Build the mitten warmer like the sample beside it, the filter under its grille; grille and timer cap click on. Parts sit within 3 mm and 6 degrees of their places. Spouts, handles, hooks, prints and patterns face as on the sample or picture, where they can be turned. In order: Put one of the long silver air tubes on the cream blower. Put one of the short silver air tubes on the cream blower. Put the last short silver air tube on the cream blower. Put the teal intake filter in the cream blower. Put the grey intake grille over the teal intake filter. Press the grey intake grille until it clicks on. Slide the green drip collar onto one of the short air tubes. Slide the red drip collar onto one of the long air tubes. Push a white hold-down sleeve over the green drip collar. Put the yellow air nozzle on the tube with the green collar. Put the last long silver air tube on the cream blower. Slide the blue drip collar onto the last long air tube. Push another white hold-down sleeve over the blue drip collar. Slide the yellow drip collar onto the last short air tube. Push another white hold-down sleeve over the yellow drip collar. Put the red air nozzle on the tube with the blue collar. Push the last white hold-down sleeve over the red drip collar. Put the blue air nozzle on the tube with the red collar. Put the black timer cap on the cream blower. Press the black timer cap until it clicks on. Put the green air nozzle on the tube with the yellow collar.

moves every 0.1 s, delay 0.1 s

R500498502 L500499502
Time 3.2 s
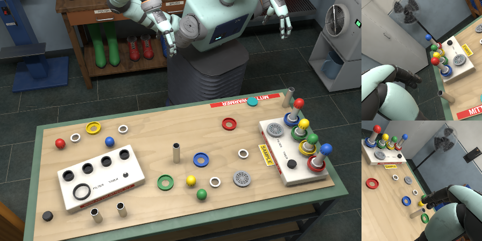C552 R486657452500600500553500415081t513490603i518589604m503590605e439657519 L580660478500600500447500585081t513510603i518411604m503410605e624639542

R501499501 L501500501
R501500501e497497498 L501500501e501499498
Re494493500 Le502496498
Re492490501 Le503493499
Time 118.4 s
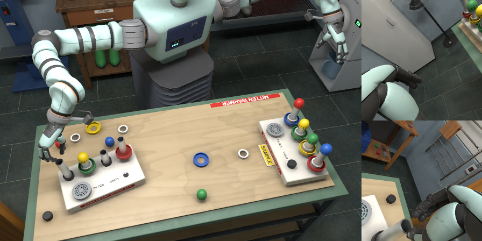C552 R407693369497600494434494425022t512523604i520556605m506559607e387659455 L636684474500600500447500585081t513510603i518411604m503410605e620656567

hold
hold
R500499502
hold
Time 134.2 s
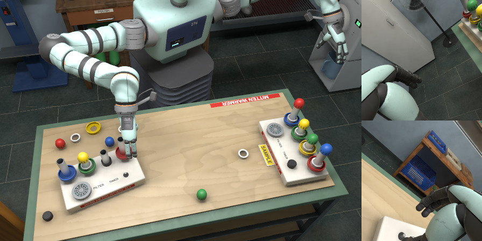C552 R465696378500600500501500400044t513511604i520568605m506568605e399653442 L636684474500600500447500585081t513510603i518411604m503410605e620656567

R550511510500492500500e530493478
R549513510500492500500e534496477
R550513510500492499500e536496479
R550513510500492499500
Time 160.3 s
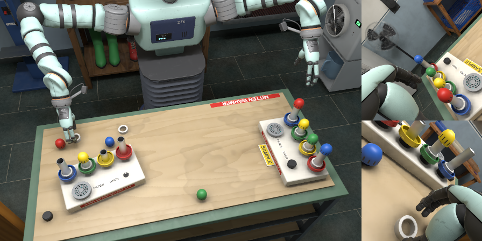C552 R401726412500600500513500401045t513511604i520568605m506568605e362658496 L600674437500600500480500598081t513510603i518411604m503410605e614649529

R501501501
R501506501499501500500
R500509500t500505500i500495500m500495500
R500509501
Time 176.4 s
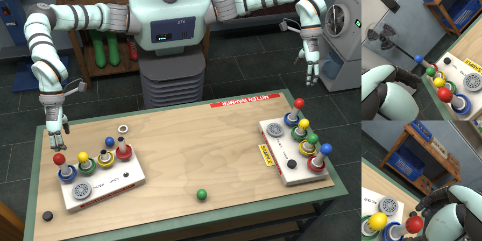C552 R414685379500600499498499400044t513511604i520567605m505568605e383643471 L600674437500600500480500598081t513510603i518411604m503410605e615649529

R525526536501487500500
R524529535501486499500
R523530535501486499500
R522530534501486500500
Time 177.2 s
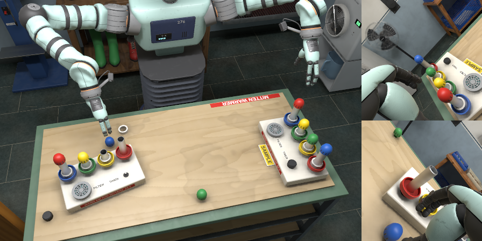C552 R435710409500600499539500408045t513511604i520567605m505568605e372650480 L600674437500600500480500598081t513510603i518411604m503410605e614649529

R519527529501490500500e503502494
R513522520501493499500e502503494
R506516510501496499500
R502508504500498500500
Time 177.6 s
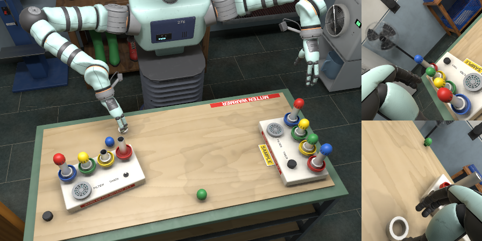C552 R443723421500600500552500414045t513511604i520567605m505568605e372652479 L600674437500600500480500598081t513510603i518411604m503410605e614649529

R500502502
hold
hold
R500504501
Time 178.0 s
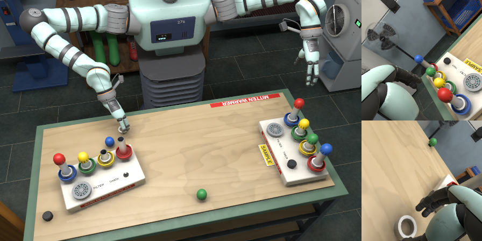C552 R443725422500600500553500415045t513511604i520567605m505568605e372653478 L600674437500600500480500598081t513510603i518411604m503410605e614649529

R501510501t500503500i500497500m500497500
R501511501500500499500t500506500i500495500m500495500
R500510501m500495500
R499505501t500505500i500495500m500495500
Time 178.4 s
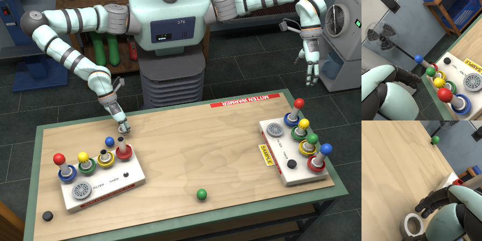C552 R444730422500600500553500415038t513514604i520564605m505565605e373654476 L600674437500600500480500598081t513510603i518411604m503410605e614649529

Rt500504500i500495500m500495500
Rt500504500i500495500m500495500
Rt499500500i499499500m500499500
R500499501t500507499i499498499m500498499
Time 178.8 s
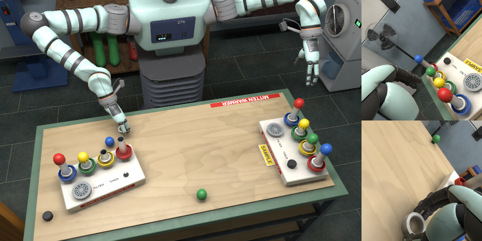C552 R444731422501600500553500415031t513516605i521560606m505560606e373654476 L600674437500600500480500598081t513510603i518411604m503410605e614649529

Rt501513497i499495499m500495498
R500497501t502517496i499493499m500493498
R500490501i499493498
R500481500t501516496i499491498m500491497
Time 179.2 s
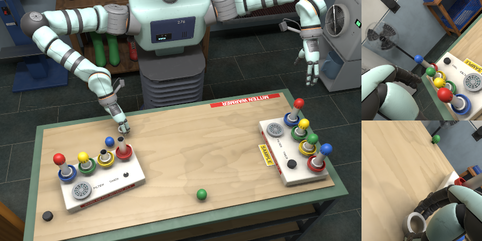C552 R444730422500600500553500415029t513519604i520560605m505561605e373654476 L600674437500600500480500598081t513510603i518411604m503410605e614649529

R501470495500501500500
R503460488500502500500
R504456480500502500500
R505456474499502501500e514485491
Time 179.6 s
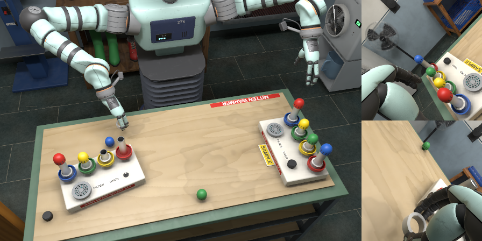C552 R444716418501600500552500414029t513518604i520559605m505560605e373651478 L600674437500600500480500598081t513510603i518411604m503410605e614649529

R507458470499503501500e518482488
R507459468499503500500
R507462466499503500500
R507466465
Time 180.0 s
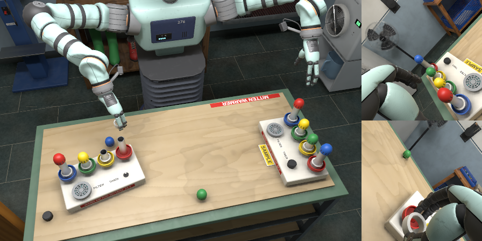C552 R447698403500600500548500412029t513518604i520559605m505560605e380644474 L600674437500600500480500598081t513510603i518411604m503410605e614649529

R506478468499502500500
R505491474
R503504484499501500500
R501511493
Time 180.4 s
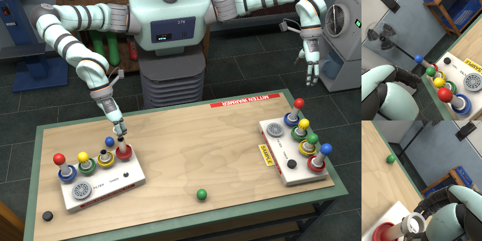C552 R451690390500600500546500411029t513518604i520559605m505560605e389642466 L600674437500600500480500598081t513510603i518411604m503410605e615649529

R499508498
hold
hold
hold
R500504501501500499500t502519495i499490498m500490497
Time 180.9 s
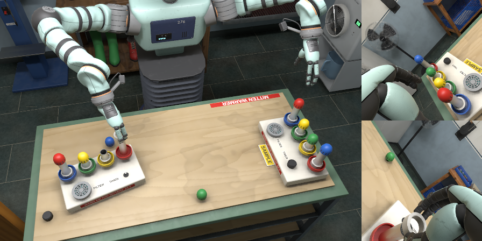C552 R451694389500600499546499411029t513518604i520559605m505560605e390643465 L600674437500600500480500598081t513510603i518411604m503410605e615649529

R500509501502500499500t502521495
R499510501t502521494i499489497m499489496
R499510501m499489497
R499516501
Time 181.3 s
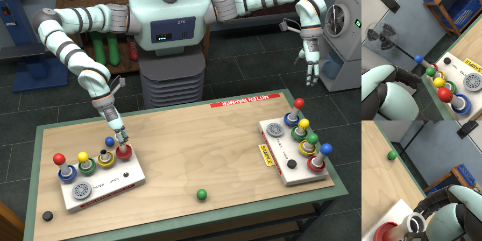C552 R451697389501600501546501411028t513519604i521559605m505560605e390644464 L600674437500600500480500598081t513510603i518411604m503410605e615649529

R499525501e503507494
R500531501e504507493
R499533501
R499526501
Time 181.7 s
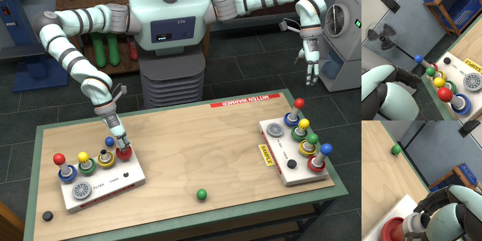C552 R451706389501600501546500411028t513519604i521558605m505560605e390647462 L600674437500600500480500598081t513510603i518411604m503410605e614649529

R499518502t501516496i499493499m500492498
R499509502t500506499i499498499m500497499
Rt500499500i500501500m500501500
R499501501t500499500i500501500m500501500
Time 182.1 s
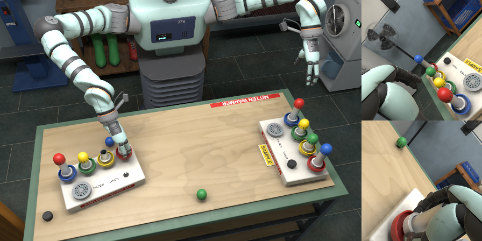C552 R451714389501600501546500411029t513518604i521559605m505560605e391649461 L600674437500600500480500598081t513510603i518411604m503410605e614649529

Rt500498500i500501500m500502500
Rt500498500i500502500m500502500
Rt500498500i500502500m500502500
hold
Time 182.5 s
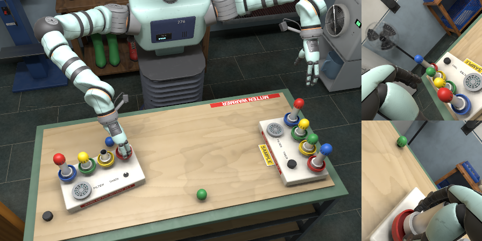C552 R451715389501600501546501411035t513515604i521562605m505563605e391649461 L600674437500600500480500598081t513510603i518411604m503410605e615649529

R500497502i500501500
R499491502i500502500
R498487502
R498490501i499501500
Rm501500500
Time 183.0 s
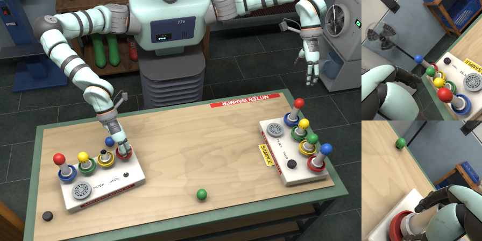C552 R450712389501600501546500411036t513515604i521563605m505564605e390649462 L600674437500600500480500598081t513510603i518411604m503410605e614649529

R500498501
hold
Rt500505500i500496500m500495500
hold
Ri500496500m500495500
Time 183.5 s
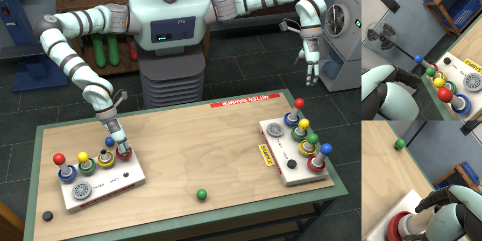C552 R450711389501600501546501411035t513515604i520563605m506563605e390648462 L600674437500600500480500598081t513510603i518411604m503410605e615649529

Rt500504500i500496500m500496500
Rt500504500i500496500m500497500
Rt500502499i500499500m500498499
Rt500509498i500497499m500495498
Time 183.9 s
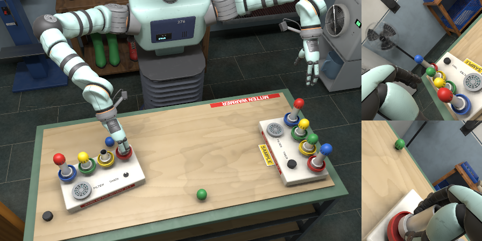C552 R450711389501600501546501411024t513521604i520558605m506557605e390648462 L600674437500600500480500598081t513510603i518411604m503410605e615649529

Rt501515496i499494499m499492497
Rt501518494i499492497m499490496
Rt501510497i499496499m500494498
R500501501t501511497i499495499m500492498
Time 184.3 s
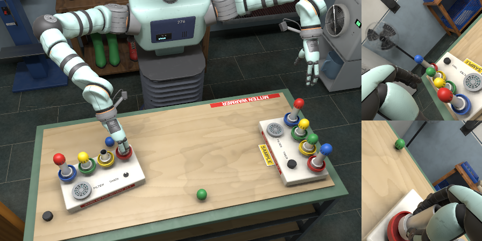C552 R450711389501600501546501411017t513526603i520555605m505555605e390648462 L600674437500600500480500598081t513510603i518411604m503410605e615649529

R500506501
R499510501t501512497i500494499
R499515501t500509497i500496499m500494498
R499515501t500504499i500499500m500497499
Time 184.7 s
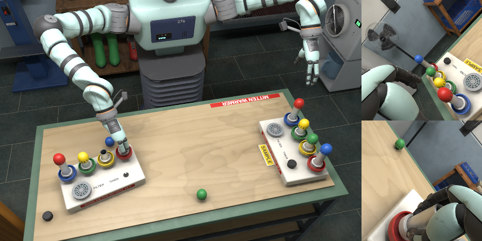C552 R450712389501600500546500411017t513526603i519555605m505555605e390649461 L600674437500600500480500598081t513510603i518411604m503410605e614649529

Rt500503499
Rt500505499
Rt501510497i499497499m500494498
Rt502517495i499493498m500491497
R499505501t501509498i500497499m500495499
R499501501t500499500i500500501m500500501
R499499501i500501500m500501500
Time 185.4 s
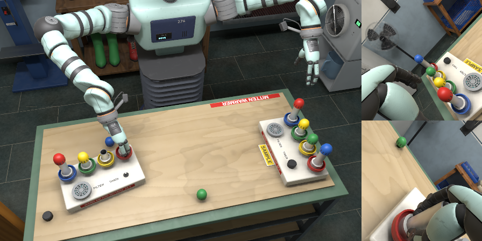C552 R450714389501600500546500411016t513525603i520554604m505554604e390650461 L600674437500600500480500598081t513510603i518411604m503410605e614649529

Rt500498500i500502500m500502500
hold
R499499502
R499494502500501500500t500495500i500506500m500506500
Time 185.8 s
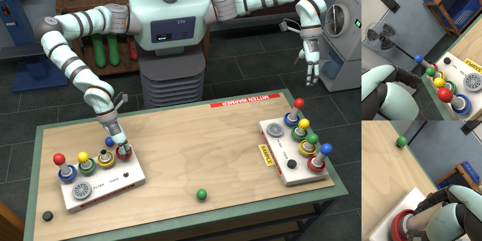C552 R450714389501600501546500411021t513523604i520556604m505556604e390650461 L600674437500600500480500598081t513510603i518411604m503410605e614649529

R499487501t500490501i500513501m500513501
R494477498500504500500t500494501i500507501m500507501
R486468493500510500500t500494501i500505501m501505501
R477469493500514500500e500487507
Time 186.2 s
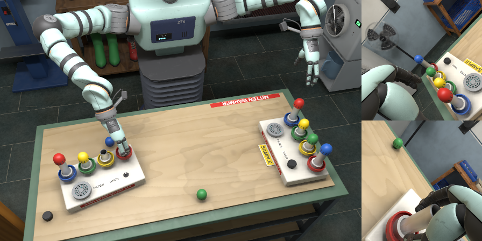C552 R449709388501600501543501410037t513516604i520566605m505566605e390648462 L600674437500600500480500598081t513510603i518411604m503410605e615649529

R467479497500516501500
R464491507500517501500
R468503519500517501500t500499500
R478512529500518501500
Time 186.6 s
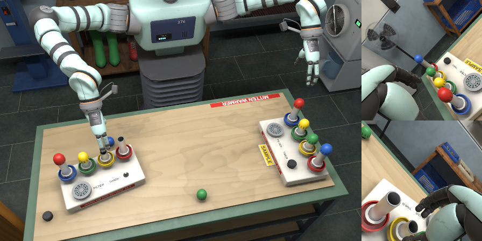C552 R436700387501600501520501402041t513513605i520566606m506566606e385644468 L600674437500600500480500598081t513510603i518411604m503410605e614649529

R491518535500518501500
R501524533500517501500
R508531527501517500500
R509532519501514500500e510505486
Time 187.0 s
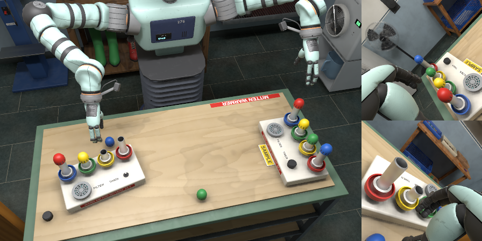C552 R431708401500600500493500400041t513513605i520566606m506566606e380644474 L600674437500600500480500598081t513510603i518411604m503410605e614649529

R506525510501509501500e509507486
R502515504500505500500e507505490
hold
hold
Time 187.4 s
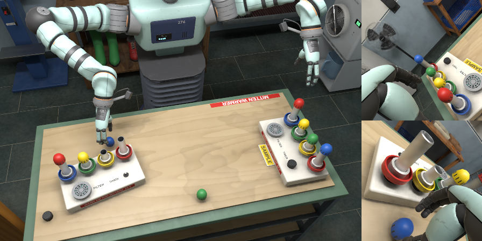C552 R434720406500600501478501403041t513512605i520566606m506566606e383646469 L600674437500600500480500598081t513510603i518411604m503410605e614649529

hold
hold
R501507500
R501514499t500503500i500497500m500497500
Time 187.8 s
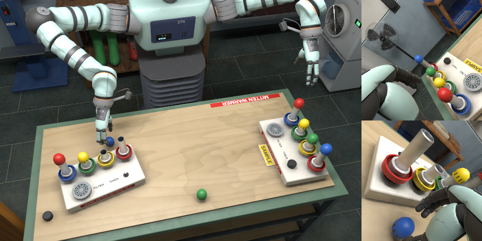C552 R433720406500600501477500403041t513512605i520566606m506566606e383646469 L600674437500600500480500598081t513510603i518411604m503410605e614649529

R500515500t500505500i500495500m500494500
R500513501t500505500i500494500
R500507501t500505500i500494500m500494500
R499502501t500505500i500494500m500494500
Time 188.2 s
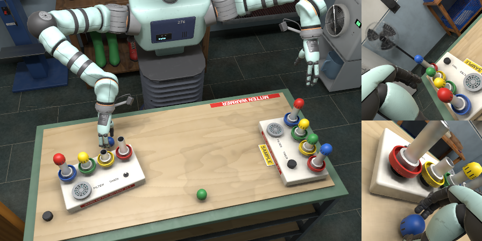C552 R434727405500600501477501403033t513516605i520562606m506562606e384648467 L600674437500600500480500598081t513510603i518411604m503410605e615649529

Rt500505500i500493500m500494500
Rt500501499i500498499m500499499
Rt500509498i499496499m500497498
Rt501516496i499494498m499494497
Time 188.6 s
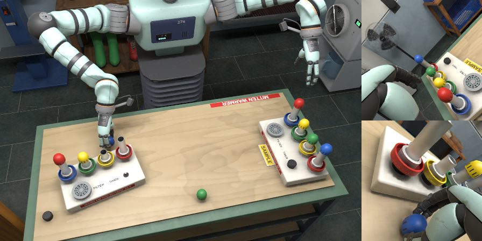C552 R434728405500600501478500403028t513517605i520557606m506558606e384649466 L600674437500600500480500598081t513510603i518411604m503410605e614649529

R500497501t502520495i499491498m499492497
R500491501t502518495
R500483501t502518495i499490497m500491497
R501471500500498500500
